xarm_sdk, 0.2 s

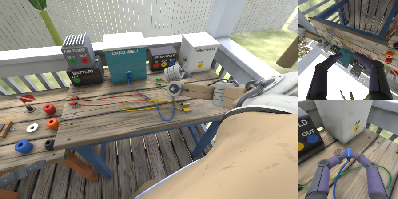R 412 -654 892, 20 -83 -53, -97 -23 0, 7, tips 0 -10 145, 0 13 146. L 314 81 1056, 26 -73 -63, 48 66 -57, 27, tips 0 22 146, 0 -21 146. Base. Head -42 48. Camera 79 -54 1379, 49 -45 -74, -67 -74 0
right.set_servo_cartesian([412.1, -654.3, 891.7, -179.5, -58.2, -76.9])
right.set_gripper_position(48)
right.move_thumb(0.0, -10.5, 145.1)
right.move_index(0.0, 13.3, 145.8)
left.set_servo_cartesian([314.2, 81.0, 1055.9, -137.6, 31.6, 169.3])
left.set_gripper_position(181)
left.move_thumb(0.0, 21.9, 146.0)
left.move_index(0.0, -21.5, 146.4)
base.move(0.0, 0.0, 0.0)
head.move(-42.1, 47.9)

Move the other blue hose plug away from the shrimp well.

right.set_servo_cartesian([381.8, -638.6, 864.7, -179.6, -58.1, -82.3])
right.set_gripper_position(0)
right.move_thumb(0.0, 17.5, 128.1)
right.move_index(0.0, -28.7, 116.8)
left.set_servo_cartesian([314.2, 81.2, 1056.1, -137.6, 31.6, 169.3])
left.set_gripper_position(183)
left.move_thumb(0.0, 22.2, 145.6)
left.move_index(0.0, -21.8, 146.4)
base.move(0.1, -0.1, 0.0)
